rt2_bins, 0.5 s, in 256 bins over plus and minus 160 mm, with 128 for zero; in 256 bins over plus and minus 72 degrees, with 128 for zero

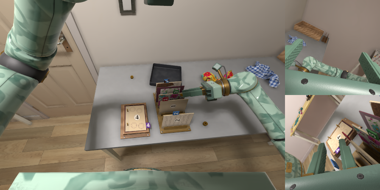R 426 -187 198, 7 93 -36, 77 -28 -57, 26. L 353 -117 575, 15 -99 -7, -96 -17 23, 110. Base. Head 0 54. Camera 129 0 594, 59 0 -81, 0 -100 0

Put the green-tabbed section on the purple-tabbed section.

0 166 87 119 110 112 157 195 128 128 128 128 128 128 0 128 128 128 128 128
